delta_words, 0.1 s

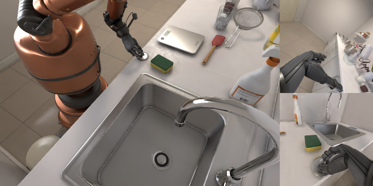R -4 578 671, 64 77 2, 3 0 -100, 20, tips 13 23 105, 20 56 106, 5 56 105, -8 34 56. L -76 402 1225, 98 12 -16, -11 -33 -94, 81, tips 13 10 103, 18 -89 104, 3 -89 105, -11 -90 102. Camera 1506, -2 81 59, 100 2 0

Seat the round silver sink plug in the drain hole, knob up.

R right 2 down 4 tipaway 0 close 4t501505499i500499499m500499499r500500498 L right 0
